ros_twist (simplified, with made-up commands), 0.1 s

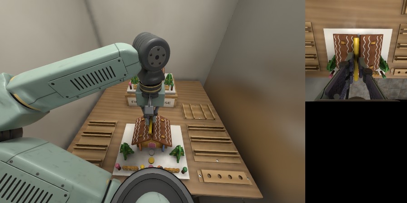R 486 7 182, 1 1 -100, -4 -100 -1, 10. Base. Head 0 43. Camera 239 0 502, 73 0 -68, 0 -100 0

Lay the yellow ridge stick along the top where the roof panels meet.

twist: {linear: {x: -0.006, y: -0.007, z: -0.009}, angular: {x: 0.00, y: 0.00, z: 0.00}}
gripper: {position: 0.007}
cmd_vel: {linear: {x: 0.000, y: 0.000}, angular: {z: 0.00}}
head: {pan: 0.00, tilt: 0.00}
